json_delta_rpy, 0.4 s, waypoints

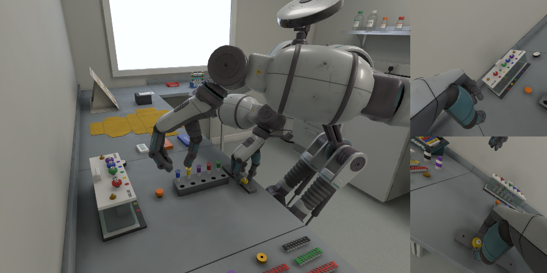R 431 267 28, 0 0 -100, 96 27 0, 14, tips 22 34 153, 23 82 156, 9 54 93. L 684 489 246, 0 0 -100, -100 0 0, 26, tips 22 -35 153, 34 -81 155, 9 -81 155. Base. Camera 704 1021 544, -15 -90 -40, -99 16 1

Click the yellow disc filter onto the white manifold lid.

{"right": {"position": {"x": -0.2, "y": 0.0, "z": 2.1}, "grip": 0.00, "thumb": {"thumb_x": 0.0, "thumb_y": 6.4, "thumb_z": -1.5}, "index": {"index_x": 0.7, "index_y": -8.2, "index_z": -1.6}, "middle": {"middle_x": 0.0, "middle_y": -1.0, "middle_z": -4.0}}, "left": {"thumb": {"thumb_x": 0.1, "thumb_y": 0.0, "thumb_z": 0.0}, "middle": {"middle_x": 0.0, "middle_y": 0.1, "middle_z": 0.0}}, "base": {"forward": -0.1, "left": 0.0, "turn_left": 0.0}}
